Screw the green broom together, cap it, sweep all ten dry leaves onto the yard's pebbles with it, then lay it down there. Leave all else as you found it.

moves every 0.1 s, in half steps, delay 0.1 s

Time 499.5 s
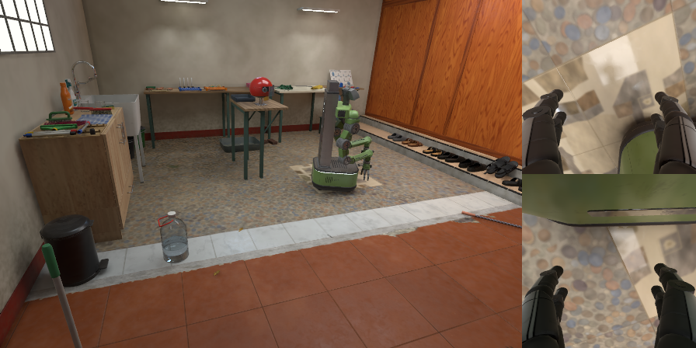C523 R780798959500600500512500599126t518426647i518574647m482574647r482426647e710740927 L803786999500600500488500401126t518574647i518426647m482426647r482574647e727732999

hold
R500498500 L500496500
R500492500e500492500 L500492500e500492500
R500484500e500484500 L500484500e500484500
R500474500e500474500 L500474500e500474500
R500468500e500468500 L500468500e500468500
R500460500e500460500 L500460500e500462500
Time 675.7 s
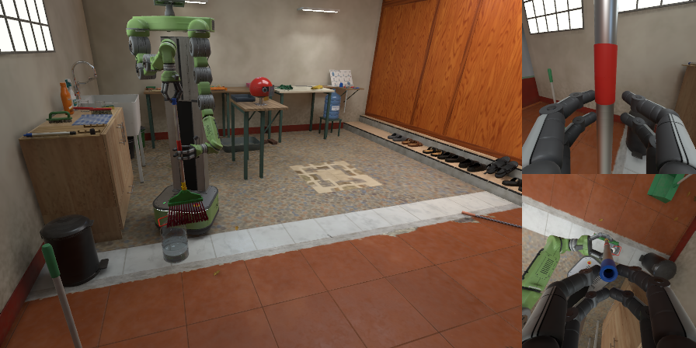C523 R382562656499600500427500432018t518483647i518517647m482507643r482494643e340519718 L383639653422500438438500578036t518526647i518474647m482474647r482526647e413578736

R487496498500450500500
R490494497500450500500
R488496496500450500500
R488494496498450499500
R488496496500448500500
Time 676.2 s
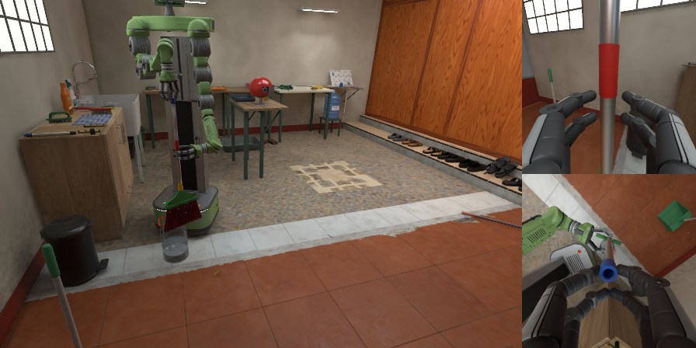C523 R380562655499600500463500407018t518483647i518517647m482507643r482494643e339521717 L383639653422500438438500578036t518526647i518474647m482474647r482526647e413578736

R491494496500448500500
R492494497501450498500e497494493
R492494497501456498500
R492496497500460500500
R494496498500468500500
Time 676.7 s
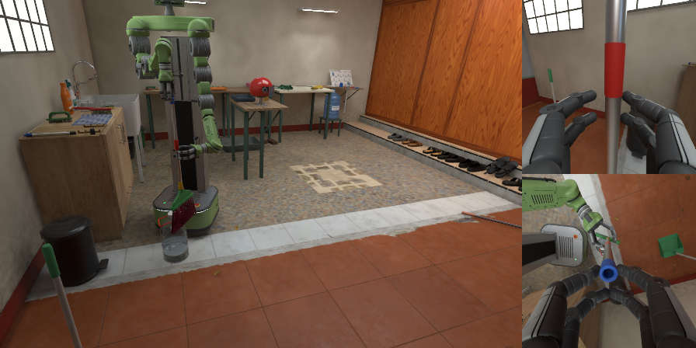C523 R378561653499600500506500400018t518483647i518517647m482507643r482494643e338521716 L383639653422500438438500578036t518526647i518474647m482474647r482526647e413578735

R496494499500478500500e500494497
R497494500498488499500
R498494503
hold
hold
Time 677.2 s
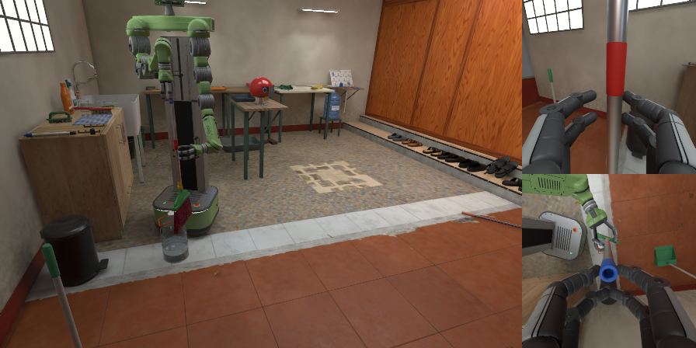C523 R377561652499600499520500402018t518483647i518517647m482507643r482494643e338521715 L383639653422500438438500578036t518526647i518474647m482474647r482526647e413578735

hold
hold
hold
hold
Rt500511496i501487496m500497499r500503499
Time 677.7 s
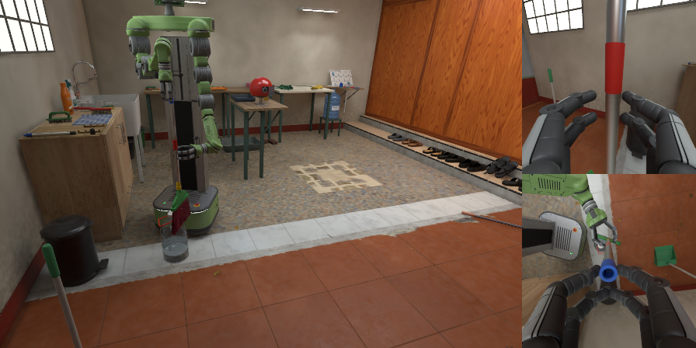C523 R377561652499600499520500402018t518483647i518517647m482507643r482494643e338521715 L383639653422500438438500578036t518526647i518474647m482474647r482526647e413578735

Ri501487496
Ri501487496
Rt500510496i501487495m500498499r500502499
Rt500509496i501488495r500501499
Ri501488495m500499499
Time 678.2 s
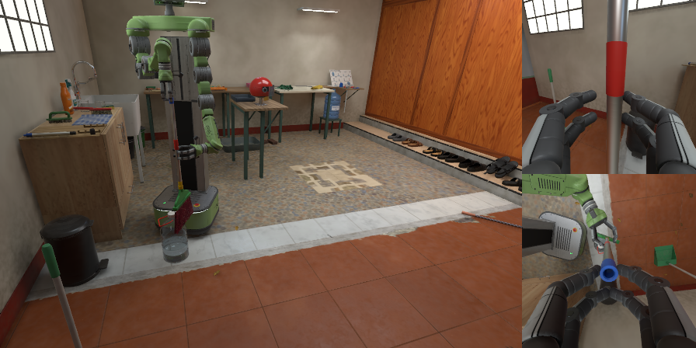C523 R377561652499600499520500402018t518483647i518517647m482507643r482494643e338521715 L383639653422500438438500578036t518526647i518474647m482474647r482526647e413578735

Ri501489496m500499500
Rt500510496i501487495m500498499r500503499
Rt500512495i501485494m500495498r500505498
Ri501485494
Ri501485494
